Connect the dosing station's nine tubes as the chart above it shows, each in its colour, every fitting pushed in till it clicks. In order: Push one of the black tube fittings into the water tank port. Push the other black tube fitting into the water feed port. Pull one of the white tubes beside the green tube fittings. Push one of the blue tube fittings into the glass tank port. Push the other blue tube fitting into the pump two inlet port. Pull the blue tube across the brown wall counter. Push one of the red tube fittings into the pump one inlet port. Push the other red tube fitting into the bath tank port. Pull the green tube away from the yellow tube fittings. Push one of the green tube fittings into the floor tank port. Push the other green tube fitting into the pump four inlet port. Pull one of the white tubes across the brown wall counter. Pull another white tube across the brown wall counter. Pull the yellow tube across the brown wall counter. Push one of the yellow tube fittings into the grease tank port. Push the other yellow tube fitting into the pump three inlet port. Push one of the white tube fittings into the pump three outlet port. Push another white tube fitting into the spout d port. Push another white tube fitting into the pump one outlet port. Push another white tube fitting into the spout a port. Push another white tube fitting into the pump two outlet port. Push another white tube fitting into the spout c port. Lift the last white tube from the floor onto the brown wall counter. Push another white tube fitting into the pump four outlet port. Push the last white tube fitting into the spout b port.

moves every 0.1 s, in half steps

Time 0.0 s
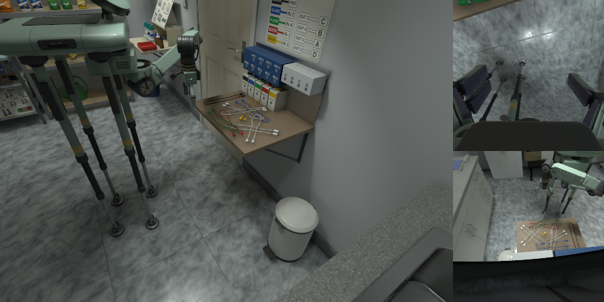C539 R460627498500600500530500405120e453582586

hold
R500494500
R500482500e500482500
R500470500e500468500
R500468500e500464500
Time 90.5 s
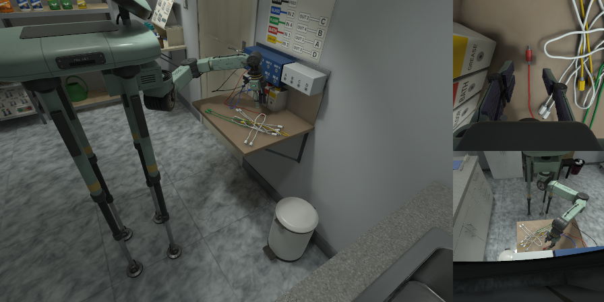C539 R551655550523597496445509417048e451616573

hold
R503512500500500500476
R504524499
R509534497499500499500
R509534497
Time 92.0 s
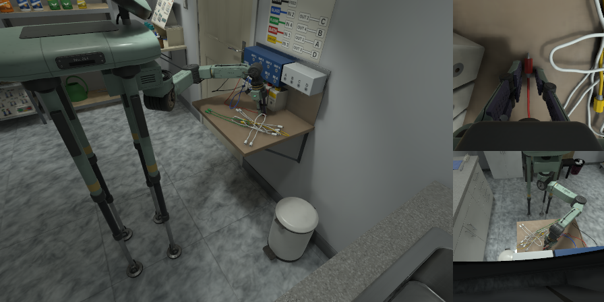C539 R554669549524597495445509417021e453623573

hold
hold
hold
hold
hold
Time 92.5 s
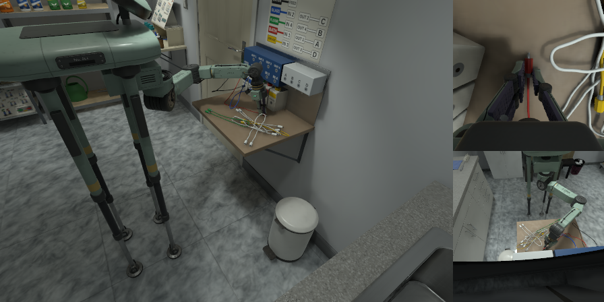C539 R554669549524597495445509417013e453623573

hold
R496484501
R490462504
R484436510500496500500
R480424514499488501500
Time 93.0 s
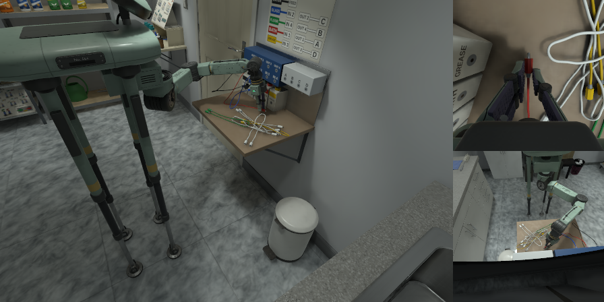C539 R552660551524597495447509416013e451620573

R480424522499474501500e486454503
R480430528497460503500e487450501
R481434532497452503500e489454500
R483436531496450501500e490458498
R483438531496452501500
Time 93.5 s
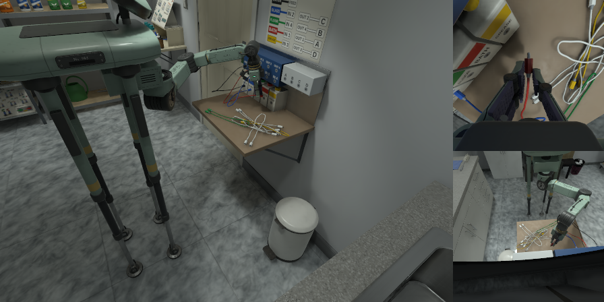C539 R547642558523597501482506402013e448609573

R480440531496450501500
R478456535497450500500
R478484535499452501500
R486524525496452501500e486500503
R493556513496452501500e487512504
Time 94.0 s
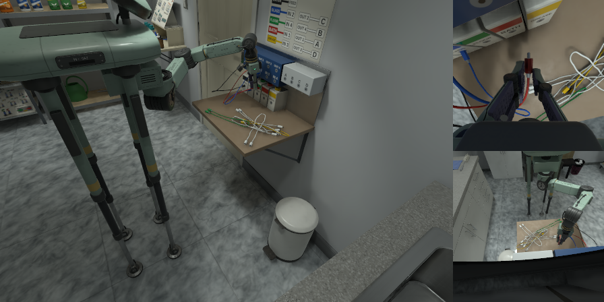C539 R542638566520598508526502403013e445604573

R500572506497452500500
R506572509499454499500
R520570520499466499500
R532564533499480499500
R535548533e527518496
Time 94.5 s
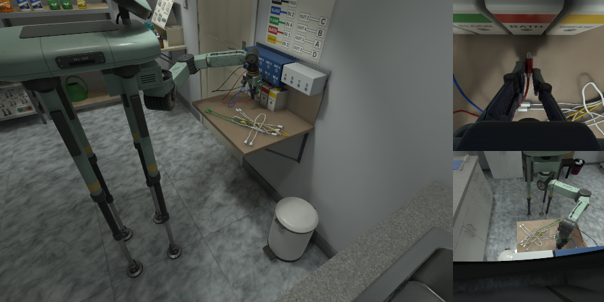C539 R547656571517598512553500416013e447611574

R529528527500496500500
R515508516
R506502506
hold
hold
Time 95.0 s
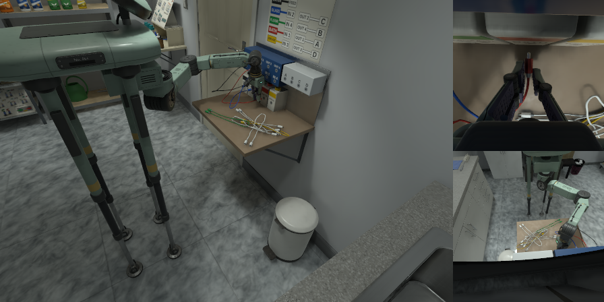C539 R550658574517598512554501416013e450612573

hold
R507500504
R513498507500502500500
R515498507
R514500506
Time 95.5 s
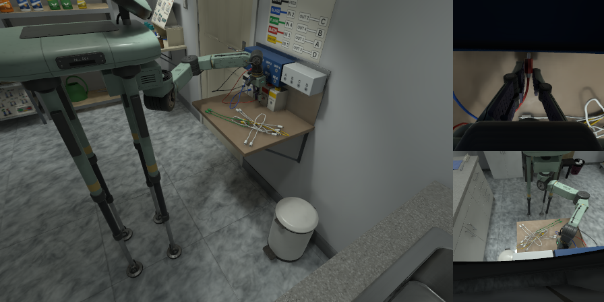C539 R552658575517598512554501416013e452612573

R513500507
R514500509
R517500512
R517500512
R515500510
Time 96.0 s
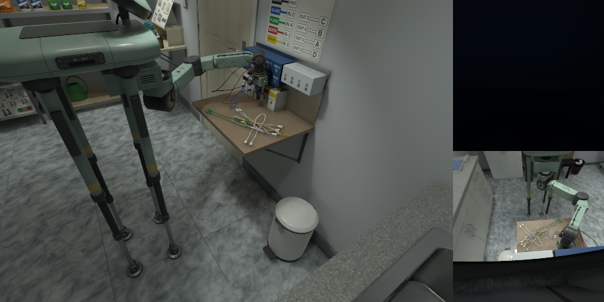C539 R555658576516598511553501415013e456612571

hold
hold
R503500503
R497500500
R496500499501500496500
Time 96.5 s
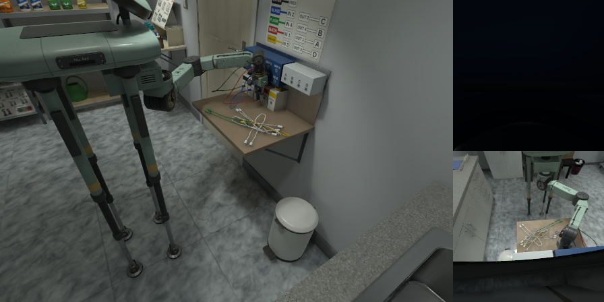C539 R555658576517598512553501415013e455613572

hold
hold
R499498499499500501515
R500498500499500501511
hold
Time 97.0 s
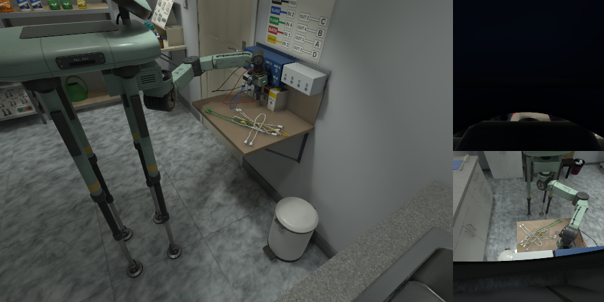C539 R554658576518598511553500415021e454613572

hold
hold
hold
hold
R493484496
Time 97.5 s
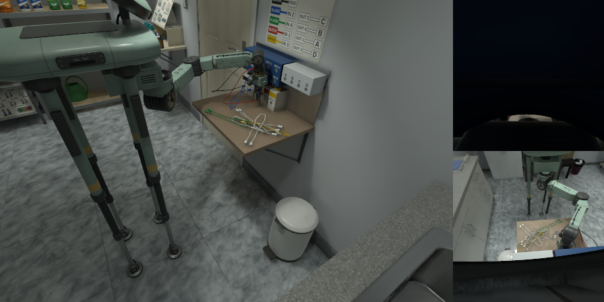C539 R554658576518598511553500415024e455613572

R485466490500500500540e490476501
R483446488500500500540e489464500
R483434491501500501540
R489418494499500504540
R497406497496500504540
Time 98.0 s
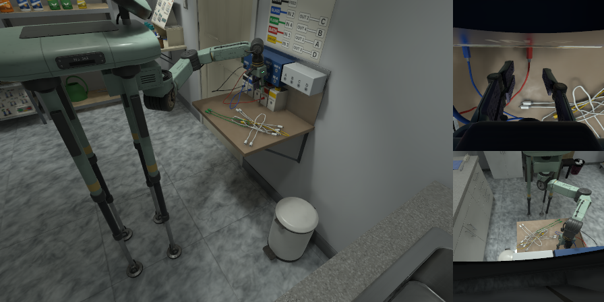C539 R551641574516598511553500415052e453605571

R500394494494500506540e526442481
R497396486496500507540e524436476
R492408460497500506540
R488432433497500506540
R484470412496500507537
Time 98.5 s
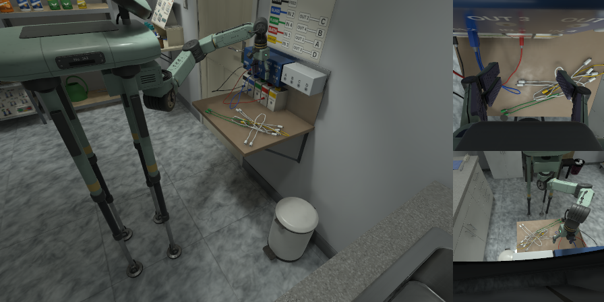C539 R549618564512599508553500415096e458592567

R481500401496500507500
R474532402496502507500e496508504
R466548410496502507500e483498505
R454558419496500507500e470490507
R447560423496500507500e469502511
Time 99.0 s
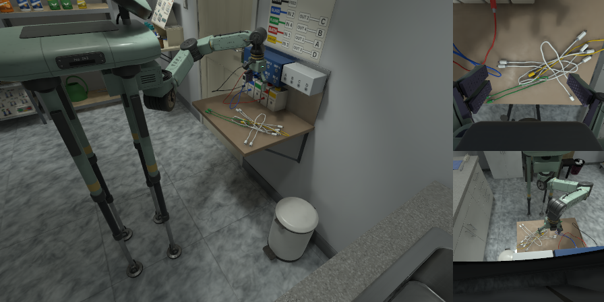C539 R540628541506600505553501415120e455590567

R446562427494500506500e474518514
R444562426493500507500e481524513
R444560429494502508500e486522511
R448556433496502507500
R458544449496500504500
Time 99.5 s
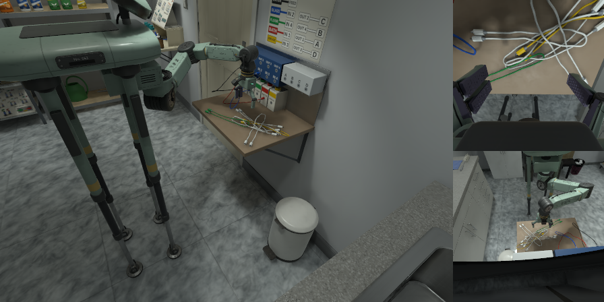C539 R527642524501600502552501415120e451595570

R472530466
R486516483497500503500
R496506493
hold
R500500500
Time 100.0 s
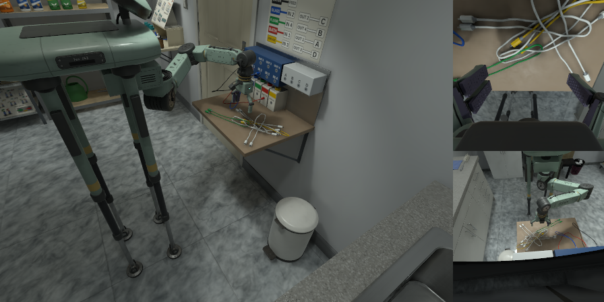C539 R523646519500600501552501415120e450597570

R500500500500502500460
R503502500500512500460
R506504500500526500460
R508506500500542500460
R511508500500552500460e510516502
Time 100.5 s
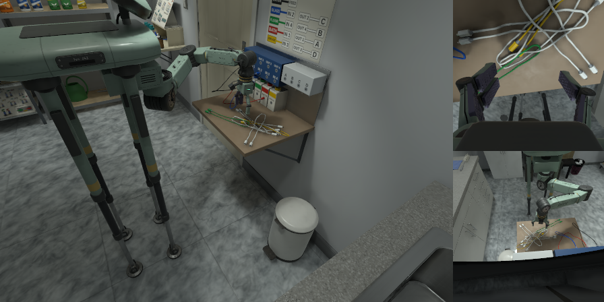C539 R524646519500600501532501405094e452599571

R513510502500560500460e511516500
R514510503500564500460e514520500
R513510502500564500460e514522500
R514508500500564500460e513514499
R514510500500564500468e509488494
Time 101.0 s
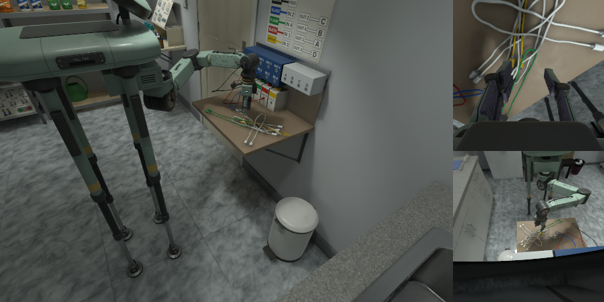C539 R528649520500600500476500403049e455604571

R513510502500564500500e504486496
R511510503500564500500e507504499
R513508502500564500500e513516499
R514508500500562500500e513516499
R511508500500558500500e514516497
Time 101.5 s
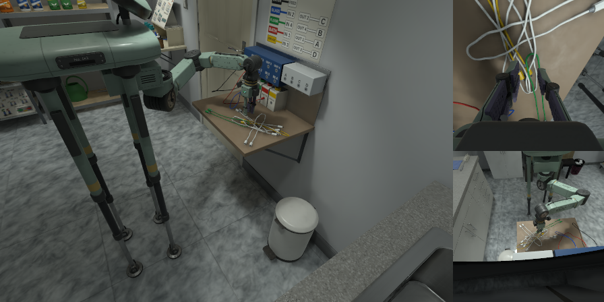C539 R531651520500600500427500432030e458604570

R510508502500546500500e508516500
R507504502500532500500e507508499
R503502500500518500500
hold
R500500500
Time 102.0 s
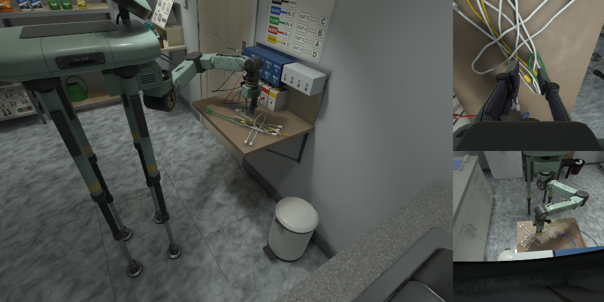C539 R533652520500600500414500448030e459607570

hold
R500502500500498500485
R500506500500494500500
R499512501500488500500
R499518501500480500500
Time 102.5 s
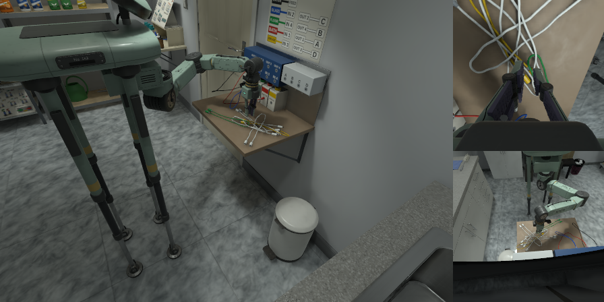C539 R532654520500600500418500443015e459607570

R497524503500476500500
R497526503500474500500
R499524501500478500500
R500524500
R499528501500496500500
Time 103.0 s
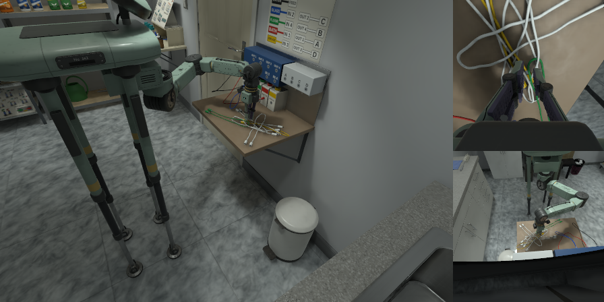C539 R532660521500600500428500430015e458610570

R499530501e493510504
R500526500
R500518500
hold
hold
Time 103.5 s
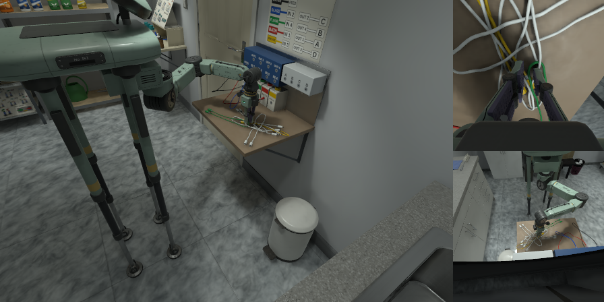C539 R532665521500600500429500430015e458612571

hold
R499500499500500500484
hold
hold
hold
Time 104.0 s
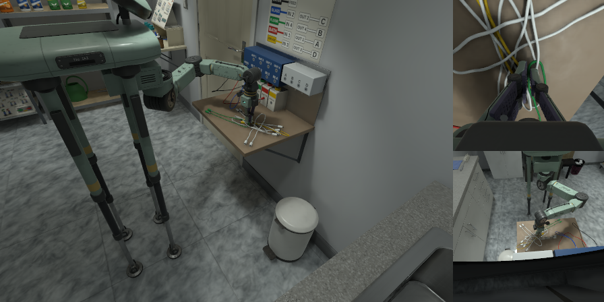C539 R532665521500600500429500430004e457612571

hold
hold
hold
hold
R506480500501502499500
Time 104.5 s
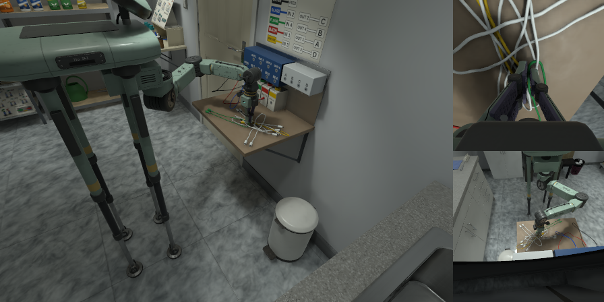C539 R532665521500600500429500430004e457612571

R511458500503504497500
R516436502504504496500
R516424502504504496500e509456492
R513418502504506496500e509450489
R510416502506506494500e503448489
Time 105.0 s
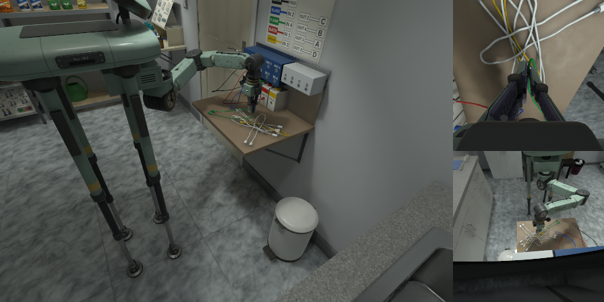C539 R535647521504600504426505433004e460603569

R507414502504506496500e492428486
R503414500504506496500e489424483
R500414500504506496500e490438484
R497414500503508494500e492454486
R496414501503508494500
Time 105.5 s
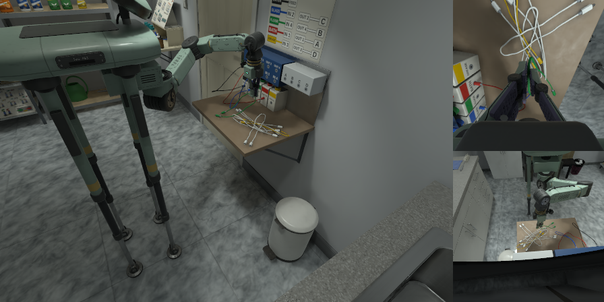C539 R536624521509599507422511438004e458587565

R492416500504506496500
R489416500504504496500
R489416500506506494500e490460484
R489414500506506494500e487456481
R487416498504506496500e490460481
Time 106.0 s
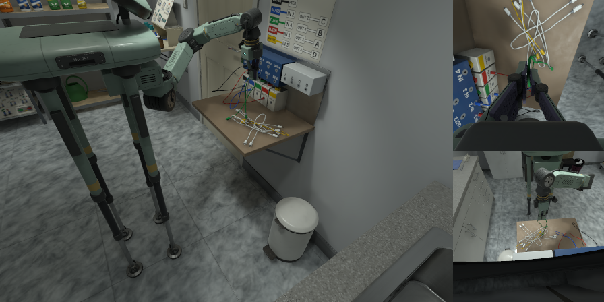C539 R533602521514598511420518443004e455578561

R487414498503506494500e492464483
R487418501504506496500e493466482
R487418501504506496500e493464479
R487420498504506496500e495466477
R490432498504504496500e496472482
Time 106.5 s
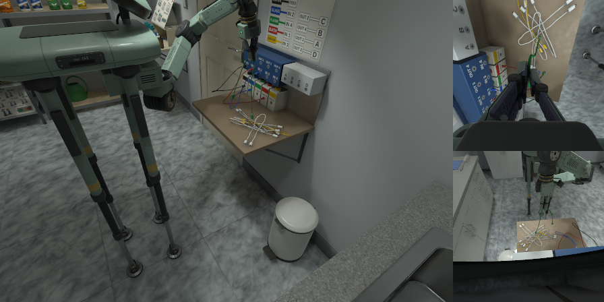C539 R529580521519597512417523448004e453568556

R494450500503504497500e497480486
R497474500
hold
hold
hold
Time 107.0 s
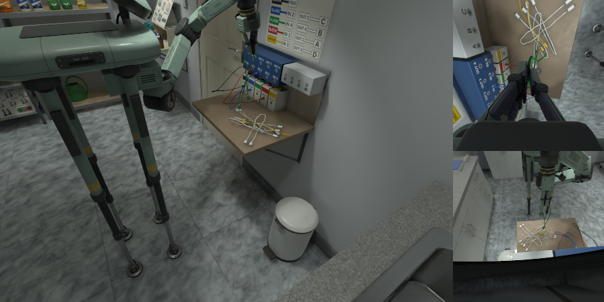C539 R529575521520597513417524450004e453565554

hold
hold
hold
hold
hold
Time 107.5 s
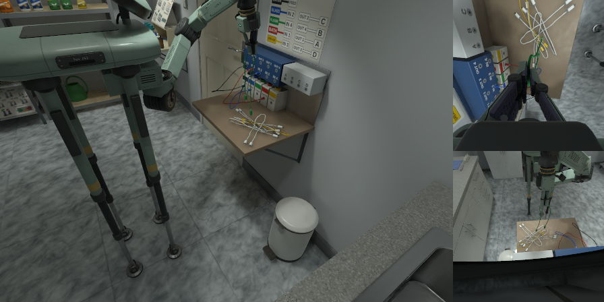C539 R529575521520597513417524450004e453565554

hold
hold
hold
hold
hold
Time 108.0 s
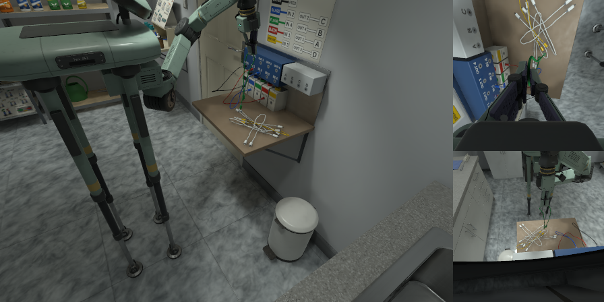C539 R529575521520597513417524450004e453565554

hold
hold
hold
hold
hold
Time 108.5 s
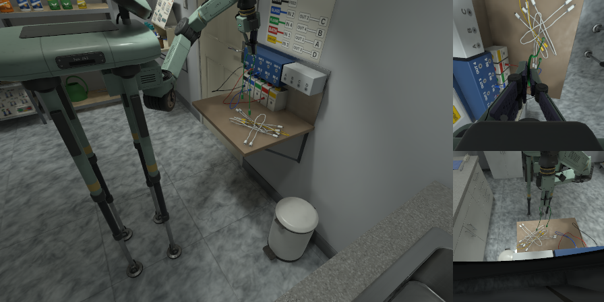C539 R529575521520597513417524450004e453565554

hold
hold
hold
hold
hold
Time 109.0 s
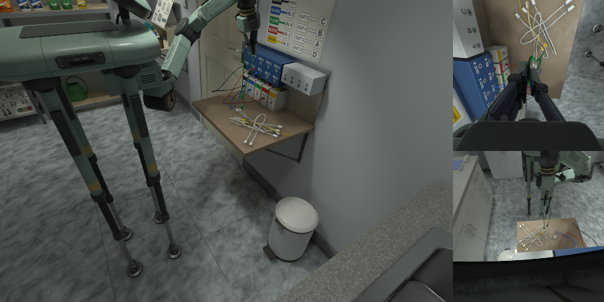C539 R529575521520597513417524450004e453565554

hold
hold
hold
hold
hold
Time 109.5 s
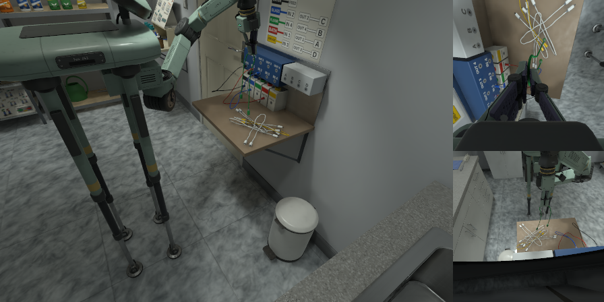C539 R529575521520597513417524450004e453565554

hold
hold
hold
hold
hold
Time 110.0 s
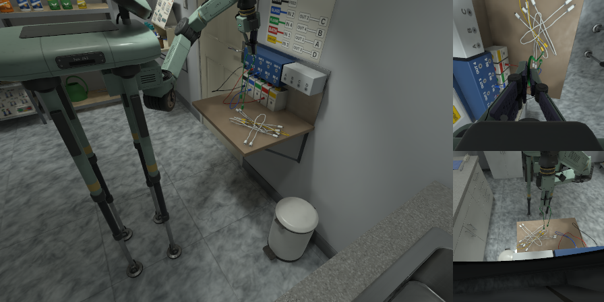C539 R529575521520597513417524450004e453565554

hold
hold
hold
hold
hold
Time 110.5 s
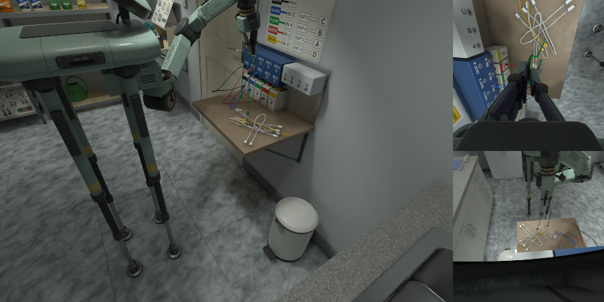C539 R529575521520597513417524450004e453565554

hold
hold
hold
hold
hold
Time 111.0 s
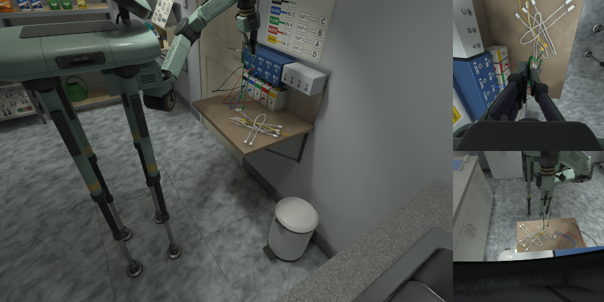C539 R529575521520597513417524450004e453565554

hold
hold
hold
hold
hold
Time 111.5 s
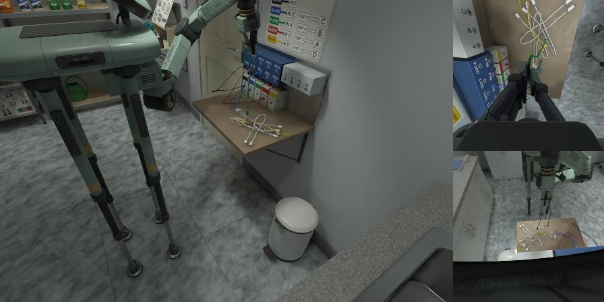C539 R529575521520597513417524450004e453565554

hold
hold
hold
hold
hold
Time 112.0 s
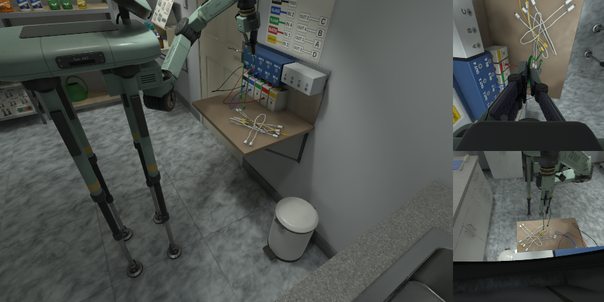C539 R529575521520597513417524450004e453565554

hold
hold
hold
hold
hold
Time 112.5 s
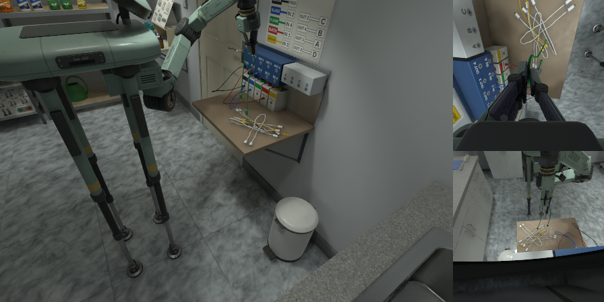C539 R529575521520597513417524450004e453565554

hold
hold
hold
hold
hold
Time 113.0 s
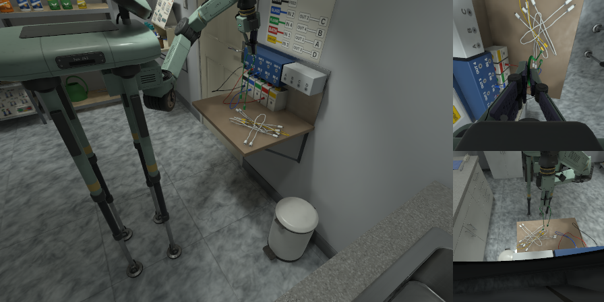C539 R529575521520597513417524450004e453565554

hold
hold
hold
hold
hold
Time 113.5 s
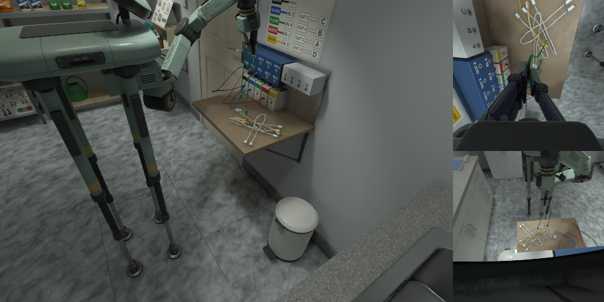C539 R529575521520597513417524450004e453565554

hold
hold
hold
hold
hold
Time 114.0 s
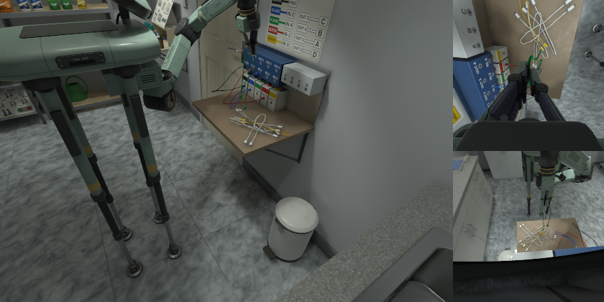C539 R529575521520597513417524450004e453565554

hold
hold
hold
hold
hold
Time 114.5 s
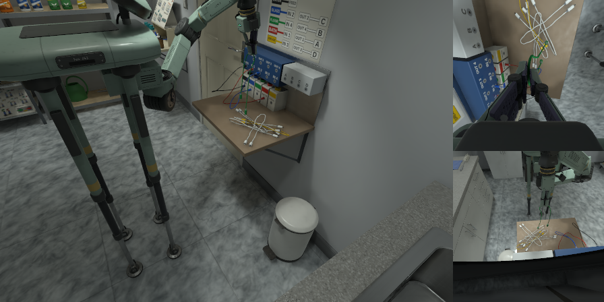C539 R529575521520597513417524450004e453565554

hold
hold
hold
hold
hold
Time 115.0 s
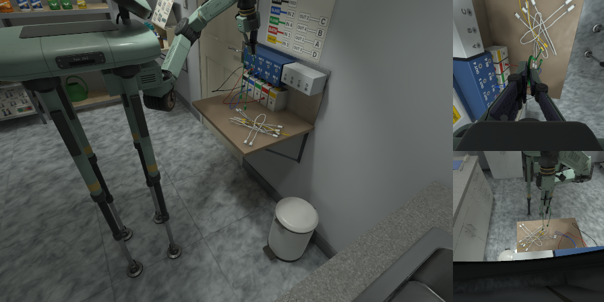C539 R529575521520597513417524450004e453565554

hold
hold
hold
hold
R503500503
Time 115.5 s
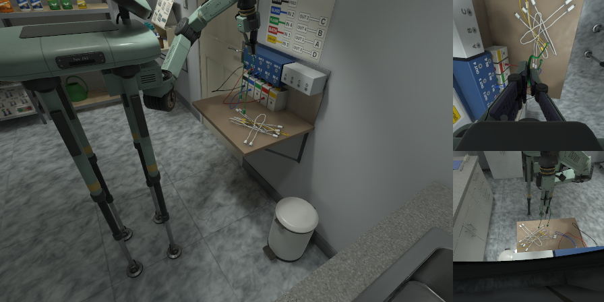C539 R529575521520597513417524450004e453565554

R508502506
R514502511500500497500
R521504516
R529504522
R539506529501500499500
